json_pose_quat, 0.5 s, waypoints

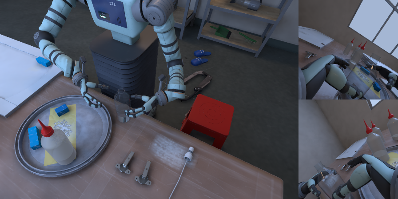R 453 197 140, -30 93 -22, 95 30 0, 80, tips 13 -7 104, 18 84 106, 3 86 106. L 421 307 120, 27 -94 -23, -96 -27 -1, 73, tips 13 4 104, 18 -81 106, 4 -82 105. Camera 791 563 679, -59 -27 -76, -47 88 5
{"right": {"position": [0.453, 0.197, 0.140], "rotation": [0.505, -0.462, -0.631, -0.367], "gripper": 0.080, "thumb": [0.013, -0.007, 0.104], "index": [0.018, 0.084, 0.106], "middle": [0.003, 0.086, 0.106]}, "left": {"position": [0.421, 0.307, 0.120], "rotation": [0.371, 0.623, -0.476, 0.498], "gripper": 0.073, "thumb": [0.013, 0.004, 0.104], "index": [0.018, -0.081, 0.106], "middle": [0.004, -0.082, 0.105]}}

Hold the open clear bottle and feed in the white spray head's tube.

{"right": {"thumb": [0.013, -0.007, 0.105], "index": [0.018, 0.085, 0.106]}, "left": {"position": [0.419, 0.379, 0.117], "rotation": [0.288, 0.558, -0.639, 0.444], "gripper": 0.046, "thumb": [0.013, -0.010, 0.104], "index": [0.018, -0.070, 0.105], "middle": [0.004, -0.069, 0.105]}}
